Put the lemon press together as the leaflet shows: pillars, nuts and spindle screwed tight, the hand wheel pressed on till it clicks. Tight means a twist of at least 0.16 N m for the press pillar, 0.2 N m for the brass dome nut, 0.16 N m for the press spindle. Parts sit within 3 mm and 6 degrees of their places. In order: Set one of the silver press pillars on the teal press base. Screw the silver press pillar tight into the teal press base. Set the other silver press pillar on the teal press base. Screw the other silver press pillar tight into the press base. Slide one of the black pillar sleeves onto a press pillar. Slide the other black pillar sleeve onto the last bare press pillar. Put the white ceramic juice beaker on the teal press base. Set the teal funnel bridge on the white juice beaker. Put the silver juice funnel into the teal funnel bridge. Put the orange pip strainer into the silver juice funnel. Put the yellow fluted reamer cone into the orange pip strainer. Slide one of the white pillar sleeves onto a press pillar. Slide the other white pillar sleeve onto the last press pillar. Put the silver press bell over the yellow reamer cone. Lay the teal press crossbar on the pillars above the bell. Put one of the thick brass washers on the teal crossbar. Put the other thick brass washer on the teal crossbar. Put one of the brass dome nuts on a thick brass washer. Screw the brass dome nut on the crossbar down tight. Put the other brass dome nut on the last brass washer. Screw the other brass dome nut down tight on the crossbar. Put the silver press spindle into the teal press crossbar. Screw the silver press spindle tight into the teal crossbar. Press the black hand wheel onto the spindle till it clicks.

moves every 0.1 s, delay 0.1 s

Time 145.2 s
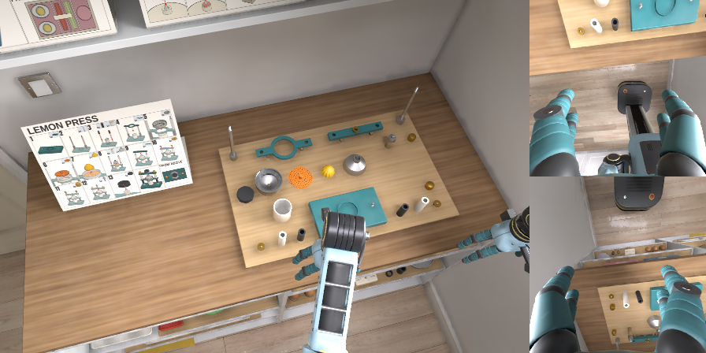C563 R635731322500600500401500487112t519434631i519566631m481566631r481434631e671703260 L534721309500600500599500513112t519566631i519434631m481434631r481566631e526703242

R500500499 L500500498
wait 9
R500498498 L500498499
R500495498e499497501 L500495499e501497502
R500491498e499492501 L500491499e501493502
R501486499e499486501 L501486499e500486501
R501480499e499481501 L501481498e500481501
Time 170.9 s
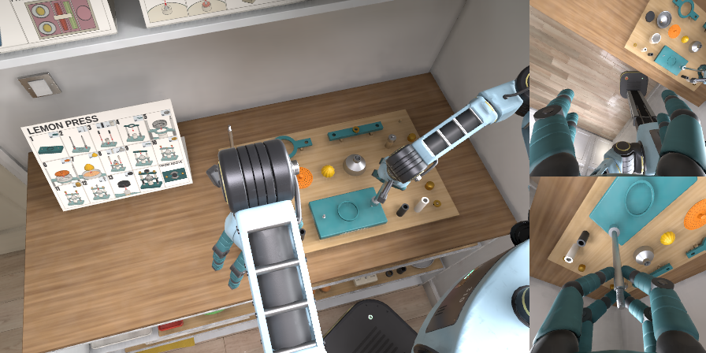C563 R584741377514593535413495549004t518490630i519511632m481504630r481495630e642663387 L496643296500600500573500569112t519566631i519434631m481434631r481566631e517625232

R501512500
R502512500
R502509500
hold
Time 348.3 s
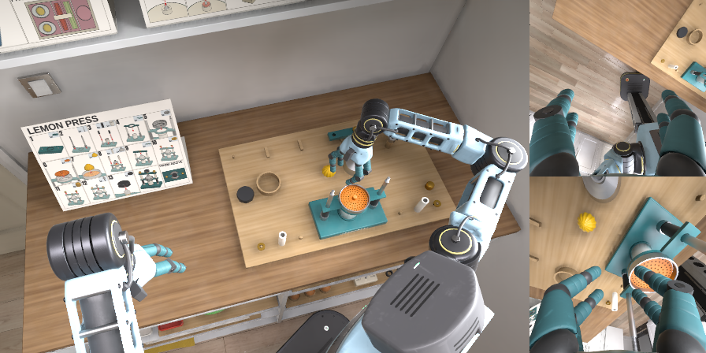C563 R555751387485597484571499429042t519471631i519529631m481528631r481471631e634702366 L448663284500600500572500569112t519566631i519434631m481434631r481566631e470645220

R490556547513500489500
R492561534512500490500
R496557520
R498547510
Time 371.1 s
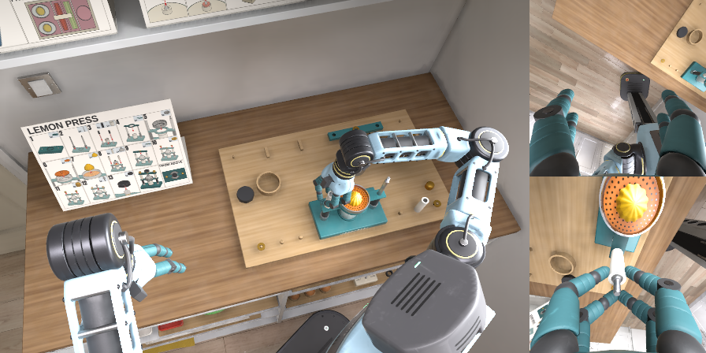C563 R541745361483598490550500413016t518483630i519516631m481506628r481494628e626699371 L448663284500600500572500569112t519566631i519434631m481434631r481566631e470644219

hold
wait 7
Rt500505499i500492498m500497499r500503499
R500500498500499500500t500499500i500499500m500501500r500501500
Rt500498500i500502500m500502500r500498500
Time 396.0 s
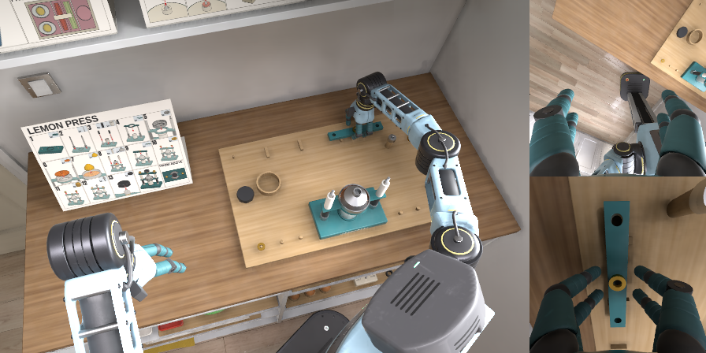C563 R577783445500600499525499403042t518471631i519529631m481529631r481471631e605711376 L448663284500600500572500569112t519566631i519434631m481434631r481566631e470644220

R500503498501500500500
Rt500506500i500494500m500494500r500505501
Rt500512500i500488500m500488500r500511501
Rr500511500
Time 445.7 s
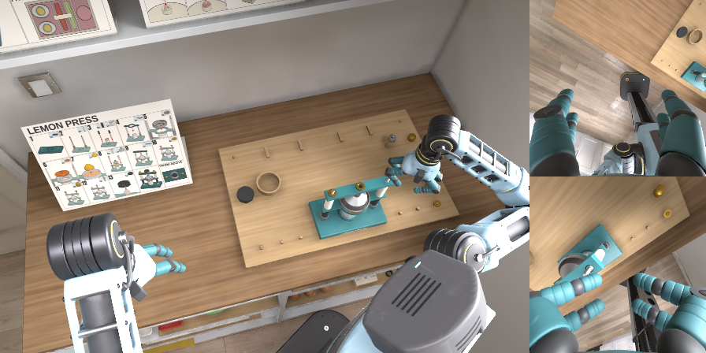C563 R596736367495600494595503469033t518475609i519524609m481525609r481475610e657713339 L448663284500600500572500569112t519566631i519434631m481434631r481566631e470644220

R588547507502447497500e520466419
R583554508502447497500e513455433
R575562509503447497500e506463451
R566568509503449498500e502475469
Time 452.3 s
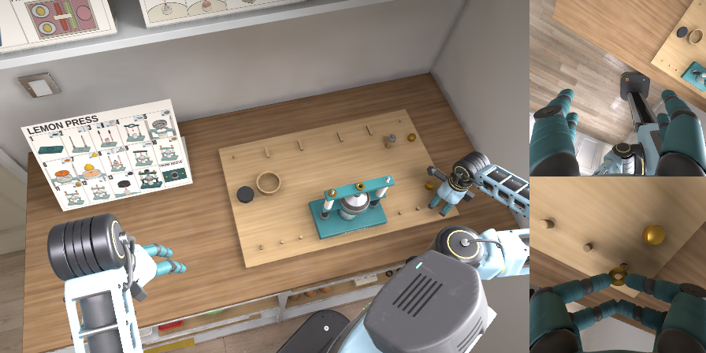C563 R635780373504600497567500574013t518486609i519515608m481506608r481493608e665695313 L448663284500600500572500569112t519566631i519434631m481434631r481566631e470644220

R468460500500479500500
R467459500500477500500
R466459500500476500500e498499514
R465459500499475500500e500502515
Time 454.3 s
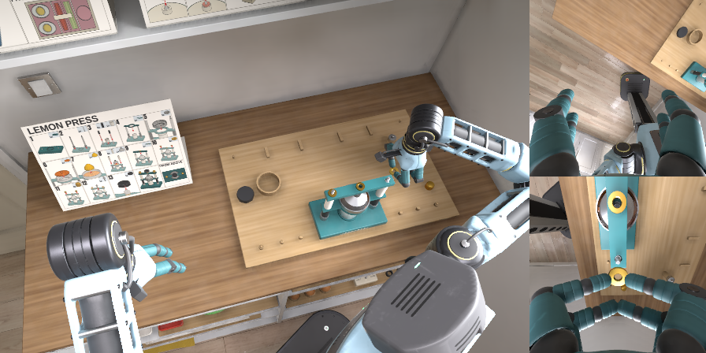C563 R587730374505600502475500597013t518486609i519515608m481506608r481493608e654695347 L448663284500600500572500569112t519566631i519434631m481434631r481566631e470644220

hold
hold
hold
hold
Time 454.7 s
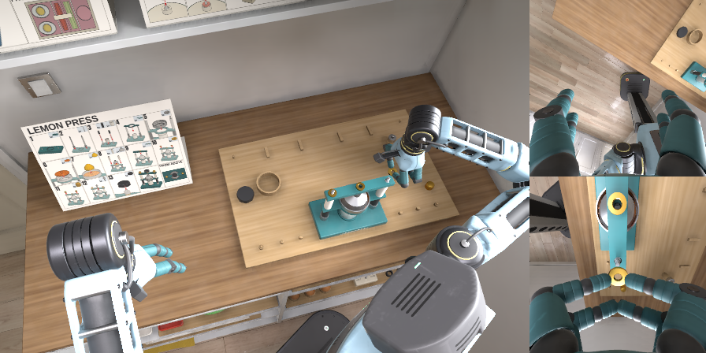C563 R587731374505600502474500597013t518486609i519515608m481506608r481493608e653695347 L448663284500600500572500569112t519566631i519434631m481434631r481566631e470644220

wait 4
R500506498
R499513498
R499519498t500503498i500497499m500497499r500503498
R500520499
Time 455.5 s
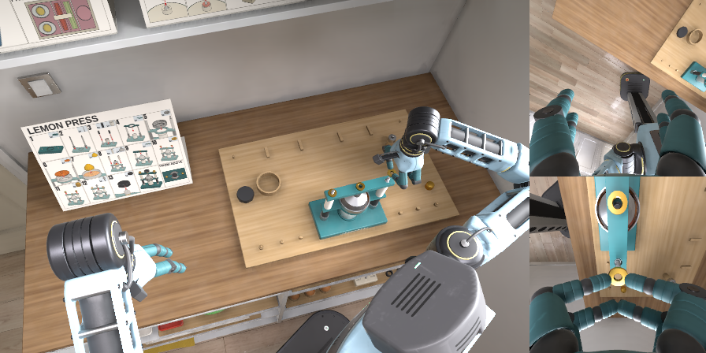C563 R587733374505600501475500597013t518486609i519515608m481506608r481493608e654695347 L448663284500600500572500569112t519566631i519434631m481434631r481566631e470644220

R500519499e502503498
R501517498
R500515499
R501514498
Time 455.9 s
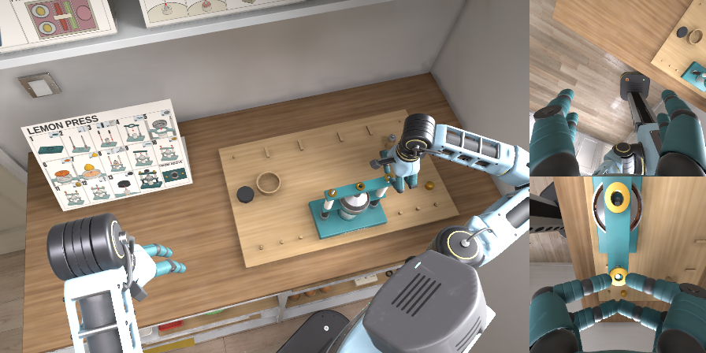C563 R587739374505600501474500597013t518486608i519516609m481506608r481493608e654695346 L448663284500600500572500569112t519566631i519434631m481434631r481566631e470644220

R500510499
hold
hold
hold
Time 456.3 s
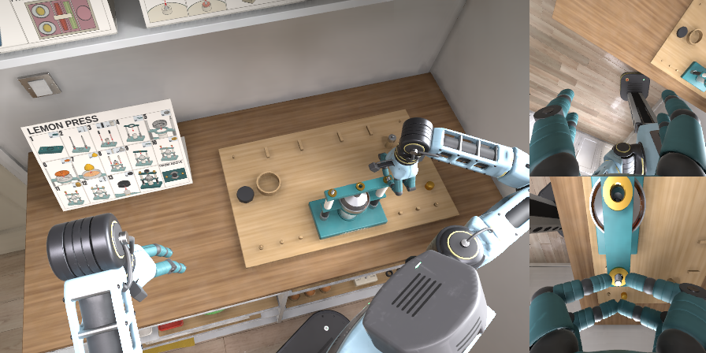C563 R587742374505600502475500597013t518486608i519516609m481506608r481493608e655695345 L448663284500600500572500569112t519566631i519434631m481434631r481566631e470644220

hold
Rt500501499i500498498m500499499r500502499
R500499499500499500500t500499500i500499500m500501500r500501500
Rt500498500i500502500m500502500r500498500
Rt500496500i500505500m500504500r500495500
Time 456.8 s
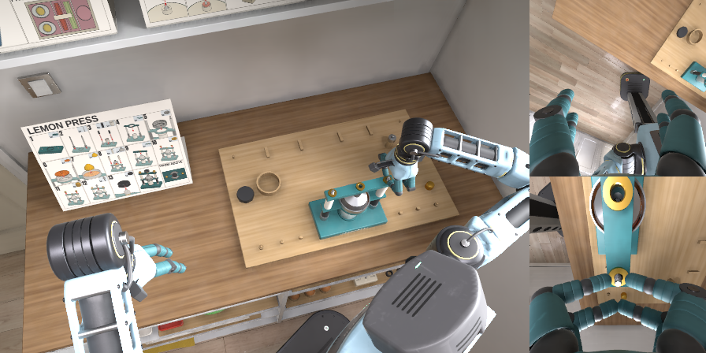C563 R587742374505600502474500597014t518486608i519516609m481507609r481493609e655695345 L448663284500600500572500569112t519566631i519434631m481434631r481566631e470644220

R500493499500500500500t500490501i500510501m500515500r500485500
R501487498500501500500m500517501r500483501
R501483498t500493501
R501482498
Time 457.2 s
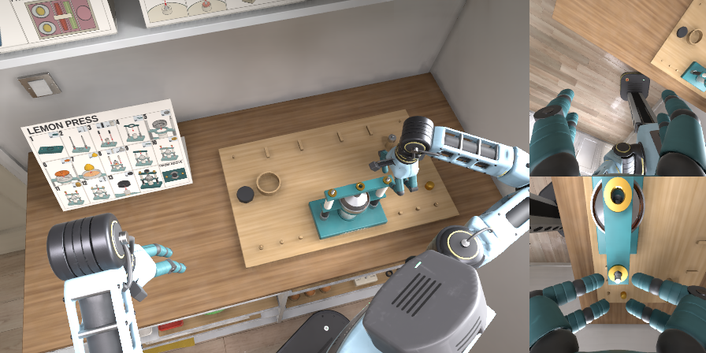C563 R587740374505600502474500597031t518477609i519524610m481520609r481479609e654695346 L448663284500600500572500569112t519566631i519434631m481434631r481566631e470644220

R500487499
hold
Rm500501500
hold
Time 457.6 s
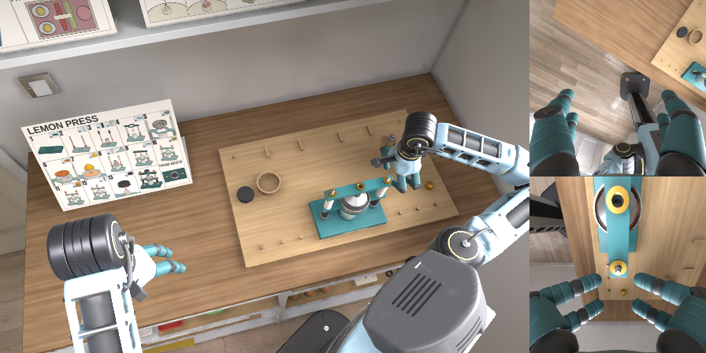C563 R587736374505600501475500597034t518475609i519525610m481525610r481475610e654695346 L448663284500600500572500569112t519566631i519434631m481434631r481566631e470644220

hold
Rt500498503i500502502m500502503r500498503
Rt500489512i500510511m500511512r500490512
Rt500476520i500525520m500525520r500475520
Rt500469518i500534518m500534518r500466518
Rt500471510i500530511m500529511r500470511
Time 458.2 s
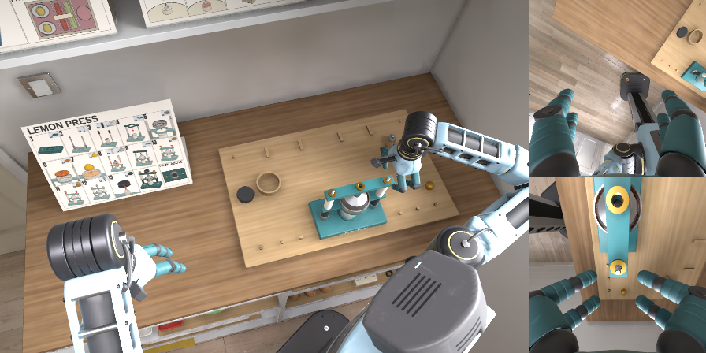C563 R587736374505600501475500597055t519463622i519535620m481535621r481465621e654695346 L448663284500600500572500569112t519566631i519434631m481434631r481566631e470644220

Rt500483502i500519503m500519503r500480503
Rt500492499i500509500m500509500r500491500
hold
Rt500499500
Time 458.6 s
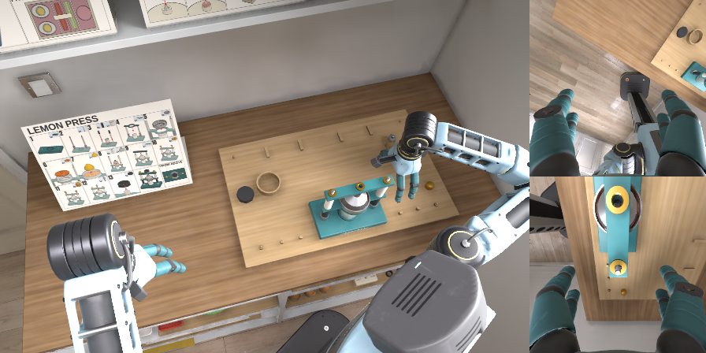C563 R587736374505600501475500597112t519435631i519565631m481565631r481435631e654695346 L448663284500600500572500569112t519566631i519434631m481434631r481566631e470644220

R503499499t500513500i500487500m500488500r500512500
R506500501i500487500
R513502503t500511500i500488500m500488500r500511500
R520507506500501500500t500511500i500489500m500489500r500511500
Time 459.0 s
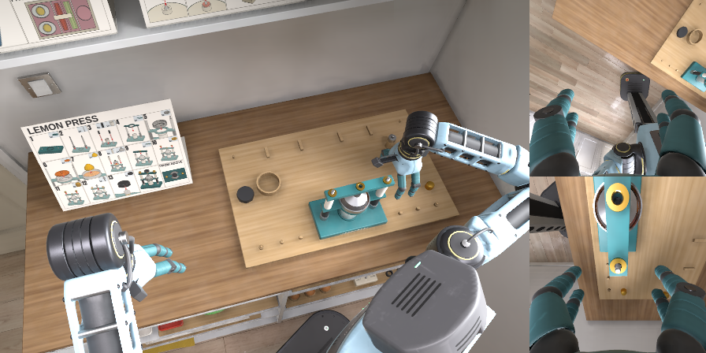C563 R588736375505600501475500597093t519446631i519555631m481556631r481444631e654695346 L448663284500600500572500569112t519566631i519434631m481434631r481566631e470644220

R527513508500502501500t500512500i500488500m500489500r500511500
R534518511500504501500t500511500i500488500m500489500r500511500
R538522512500506501500t500511500i500489500m500489500r500511500
R541525513500506501500t500512500i500489500m500489500r500511500e513499469
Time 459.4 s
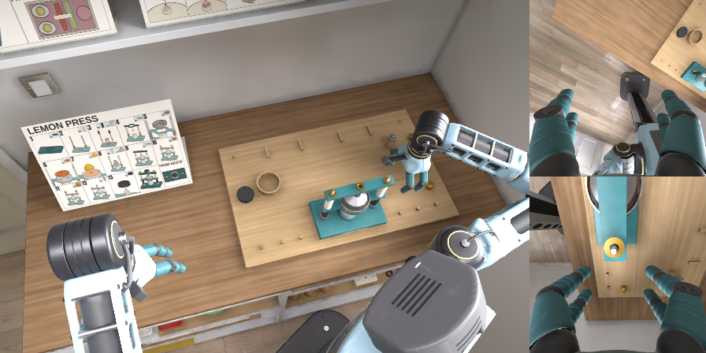C563 R596741378504600501477500597068t519459631i519543631m481544631r481456631e658694339 L448663284500600500572500569112t519566631i519434631m481434631r481566631e470644220

R542527513500507501500t500512500i500488500m500489500r500511500e512501470
R543528513501507501500t500505500i500489500m500488500r500511500
R543528514501507501500t500505500i500495500m500495500r500505500
R542529513501507501500i500495500m500495500r500505500
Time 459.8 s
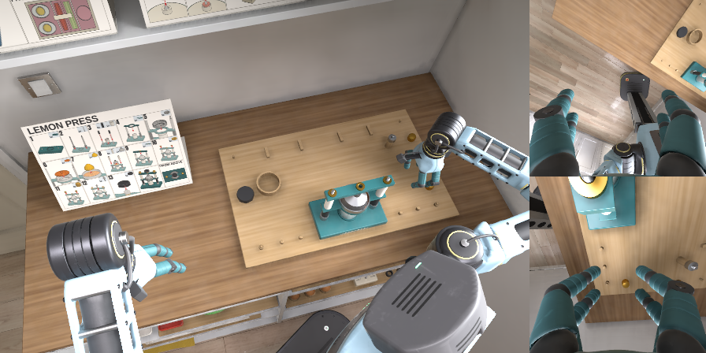C563 R608749382503600500484500599044t519470631i519530631m481531631r481468632e662694330 L448663284500600500572500569112t519566631i519434631m481434631r481566631e470644220

R541530513500507501500t500503499i500496499m500497499r500504499
R541531512500507501500t500506499i500490498m500490498r500510498
R540532512500506500500t500501500i500499500m500498500r500503500e502502493
R540532512501506500500t500499500e502503493
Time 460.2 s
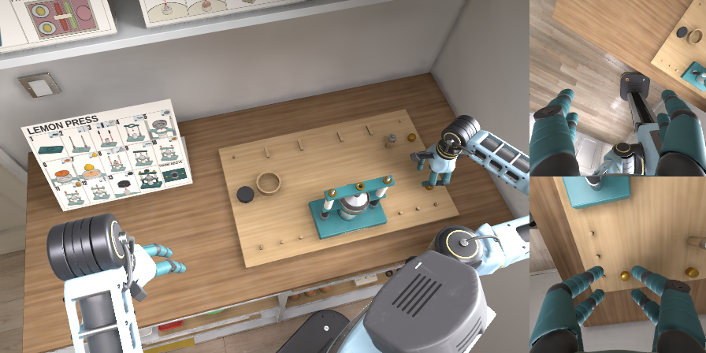C563 R621759387501600499492501600033t519475631i519524630m481525630r481474631e663693325 L448663284500600500572500569112t519566631i519434631m481434631r481566631e470644220

R538533512501506501500e501505497
R537534511501506501500e500504500
R531534509501505501500r500499500e500506502
R524533507501504500500
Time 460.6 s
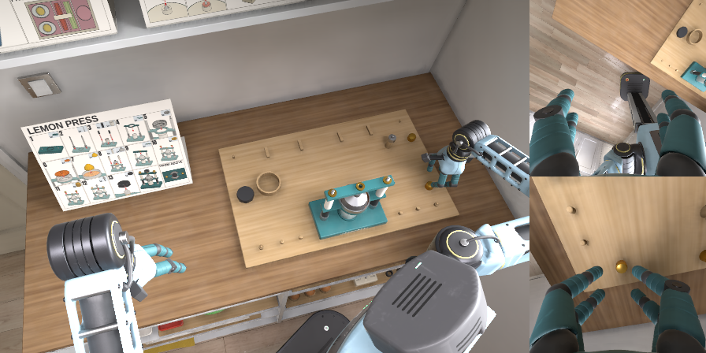C563 R632769391500600500498500600037t519473631i519527631m481527631r481474631e663695324 L448663284500600500572500569112t519566631i519434631m481434631r481566631e470644220

R516529504
R509524501
R504517500
hold
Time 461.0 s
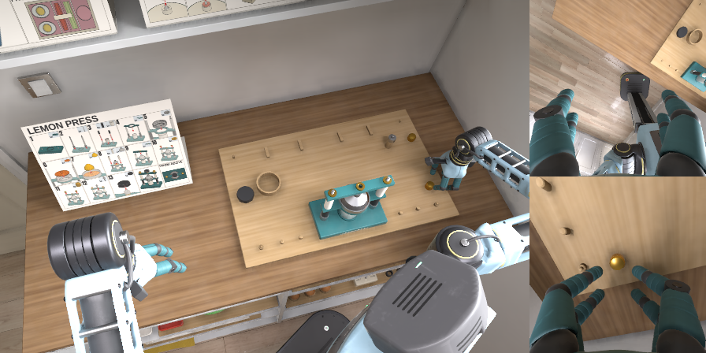C563 R637778393500600500501500600037t519473631i519527631m481527631r481473631e663696326 L448663284500600500572500569112t519566631i519434631m481434631r481566631e470644220

hold
R500501498
R500500498
hold
hold
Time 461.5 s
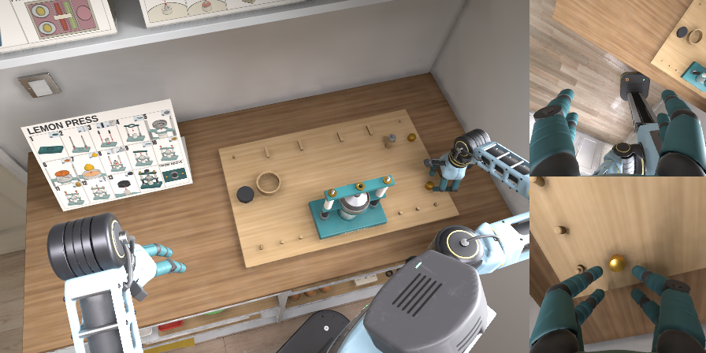C563 R638780393500600500501500600037t519473631i519527631m481527631r481473631e663696327 L448663284500600500572500569112t519566631i519434631m481434631r481566631e470644220

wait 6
R499499499
hold
hold
hold
R500508498
R500516498
R500520498
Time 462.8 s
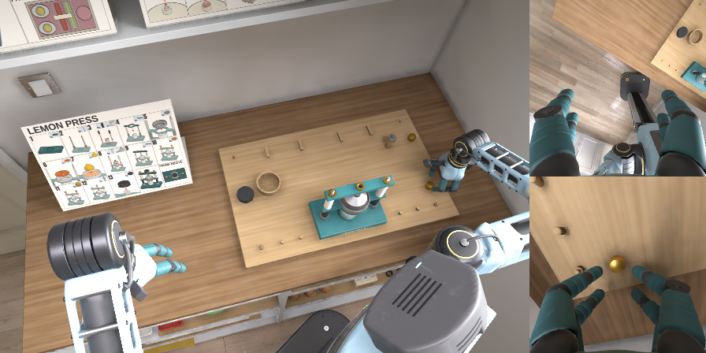C563 R637781393500600500501500600037t519473631i519527631m481527631r481473631e663696327 L448663284500600500572500569112t519566631i519434631m481434631r481566631e470644220

R500518498
R500512498500500500500
hold
hold
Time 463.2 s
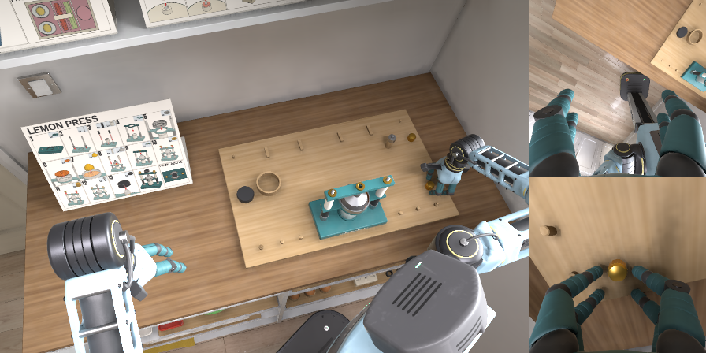C563 R637787393500600500501500600037t519473631i519527631m481527631r481473631e662697329 L448663284500600500572500569112t519566631i519434631m481434631r481566631e470644220

Rt500505501i500495500m500495500r500505500
Rt500510501
Rt500505500i500495500m500494500r500505500
Rt500506500i500495500m500494500r500505500
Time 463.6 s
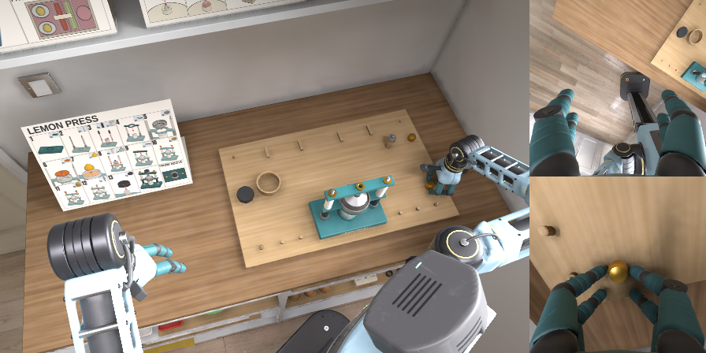C563 R637787393500600500501500600027t519479632i519523631m481523631r481477631e662697330 L448663284500600500572500569112t519566631i519434631m481434631r481566631e470644220

Ri500495500m500495500r500505500
Rt500503499i500497499m500497499r500503499
Rt500508497i500488496m500489496r500511496
Rt500513494i500480491m500482492r500518492
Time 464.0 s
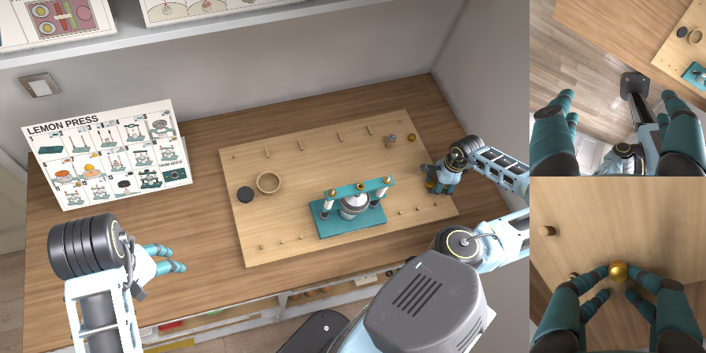C563 R637787393500600500501500600022t519482631i519520631m481518631r481481631e662697330 L448663284500600500572500569112t519566631i519434631m481434631r481566631e470644220

Rt500514494i500479491m500483492r500518492
Rt500514495i500478491m500488495r500513495
Ri500479492m500494498r500506498
Rt500512496i500480493m500495499r500505499
Ri500482493m500496498r500504498
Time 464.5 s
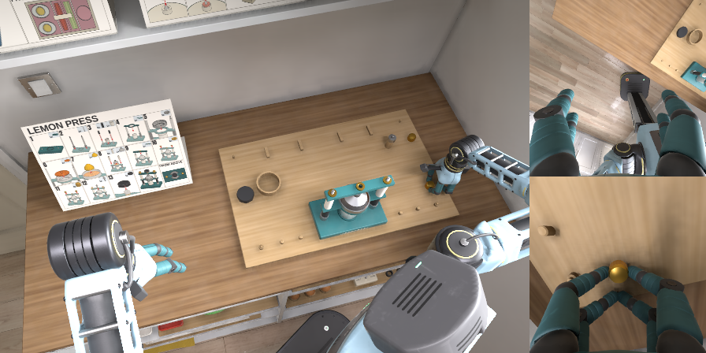C563 R637787393500600500501500600020t519483630i519519631m481506626r481494626e662697330 L448663284500600500572500569112t519566631i519434631m481434631r481566631e470644220

Rt500510497i500484494m500498499r500502499
Rt500508498i500486495m500501500r500499500
Rt500507498i500488496m500502501r500498501
Rt500507498i500489497m500503501r500497501
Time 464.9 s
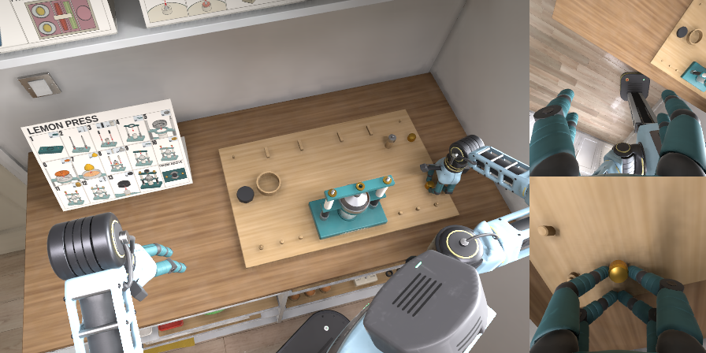C563 R637787393500600500501500600020t519483631i519519631m481507627r481493627e662697330 L448663284500600500572500569112t519566631i519434631m481434631r481566631e470644220

R500497499t500506498i500491497m500503501r500496501
R499485499m500503501r500496501e502500493
R498470498t500505498m500503501r500497501e503499488
R493449497500499500500t500506498i500489496m500500501r500501500e504496484
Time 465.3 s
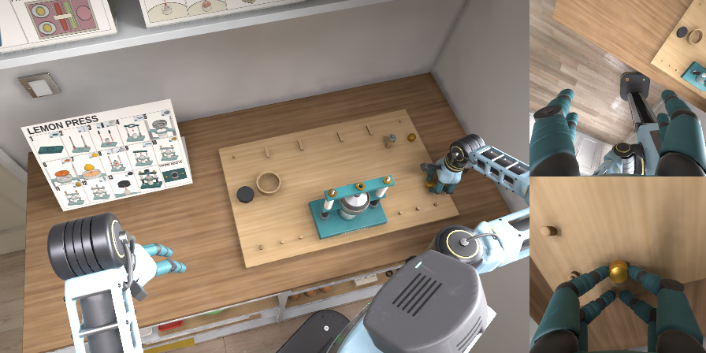C563 R637785393500600500501500600021t519483631i519520631m481510628r481489628e662697329 L448663284500600500572500569112t519566631i519434631m481434631r481566631e470644220

R487433494500497500500t500508497i500486495m500497499r500504499e504493482
R476424491500496500500t500510497i500484495m500493498r500507498e503492485
R467422488500495500500e501493492
R457426485499494500500t500509497i500486495m500498499r500502499e500495499
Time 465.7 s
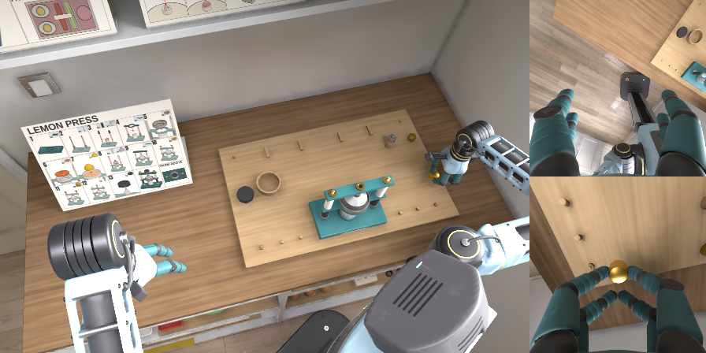C563 R633766392500600501498499600020t519483631i519519631m481507627r481492627e664695324 L448663284500600500572500569112t519566631i519434631m481434631r481566631e469644220

R449430483499494500500t500507498i500488496m500502500r500498500e498498509
R442437481499494500500t500505498i500491497m500504501r500496501
R436442479499494500500t500504499i500493498m500506502r500494502
R432448477499494500500
